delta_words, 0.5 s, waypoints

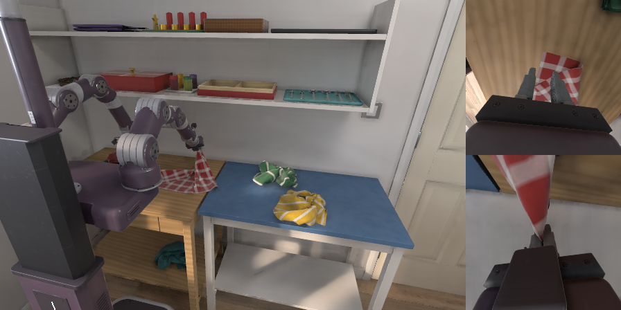R -197 598 1401, 11 61 78, -98 20 -2, 7. L -525 637 1228, 0 100 0, 35 0 94, 32. Base. Camera 1537, 0 42 91, 100 -1 0

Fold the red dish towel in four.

R left 10 down 9 away 2 ccw 1 tipleft 1 open 45 L right 0 tipaway 0 B501500500
